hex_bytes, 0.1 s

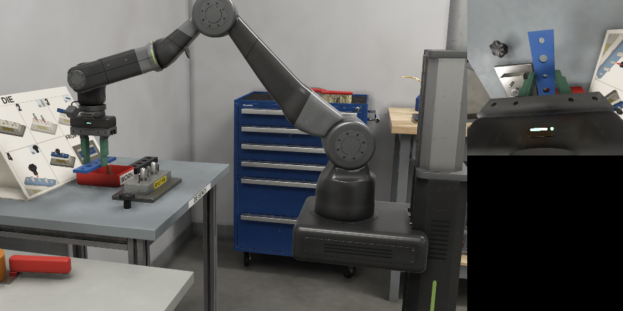R -367 323 1357, 0 100 0, -97 0 25, 40. Base. Camera 428, 0 22 98, 100 0 0

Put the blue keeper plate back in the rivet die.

7357467FC800800800BD2800800800
